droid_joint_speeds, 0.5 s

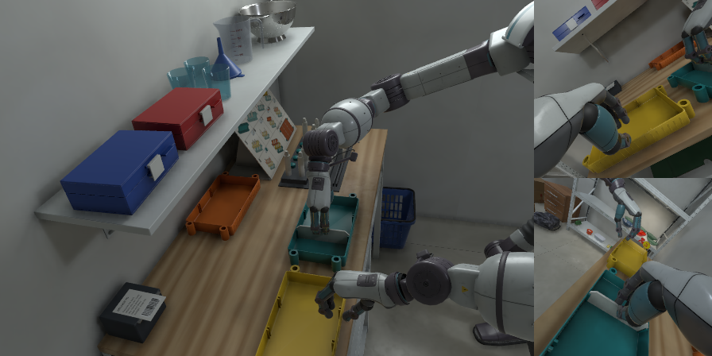R joints 85 30 -68 88 78 -56 -23, 766 29 62, 2 5 -100, 33 94 5, 0, tips 21 48 153, 34 68 155, 8 67 153. L joints 84 70 -77 104 42 -23 39, 774 357 89, 32 -11 -94, -89 32 -34, 20, tips 21 -38 153, 34 -78 155, 9 -79 155. Torso joints 452. Base. Camera 870 963 883, 4 -83 -55, -99 3 -12

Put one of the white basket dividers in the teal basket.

[0.01, 0.00, 0.00, 0.01, 0.00, -0.01, 0.01, 0.96, -0.002, -0.034, 0.009, 0.004, 0.021, 0.005, 0.000, 0.019, 0.007, 0.00, 0.00, 0.00, 0.00, 0.00, 0.00, 0.00, 0.83, 0.000, 0.000, 0.000, 0.000, 0.000, 0.000, 0.000, 0.000, 0.000, 0.000, 0.000, 0.000, 0.000]
